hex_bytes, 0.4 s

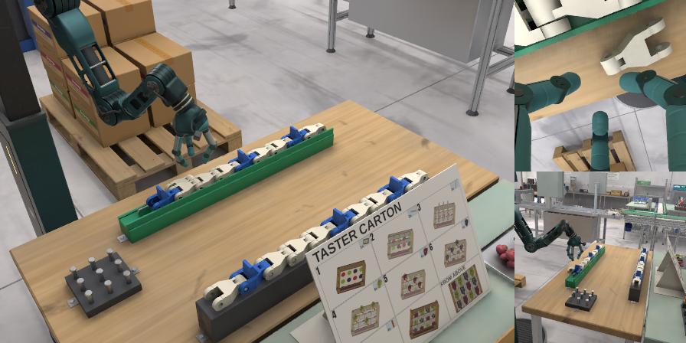R -209 839 1215, -3 100 -4, -98 -2 21, 46, tips 0 -31 153, 27 15 153, -27 16 153. Base. Camera 921, -2 59 81, 100 4 0

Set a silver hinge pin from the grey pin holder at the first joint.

94C8D583E9498CC74EB3F800800800800800800800800800800800800
